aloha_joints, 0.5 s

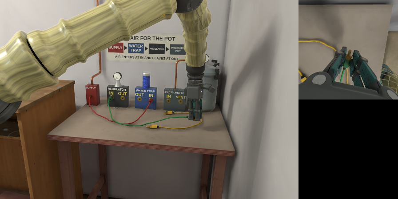R joints 132 44 14 86 -55 -55 105, 783 -558 80, 0 -7 -100, -100 7 -1, 20. Torso joints 643. Base. Camera -255 -746 487, 88 36 -31, 38 -93 2
[2.305, 0.763, 0.238, 1.502, -0.957, -0.966, 1.837, 0.17, 0.643, 0.000, 0.000, 0.000]

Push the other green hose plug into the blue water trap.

[2.309, 0.766, 0.240, 1.500, -0.957, -0.975, 1.834, 0.00, 0.642, 0.000, 0.000, 0.000]
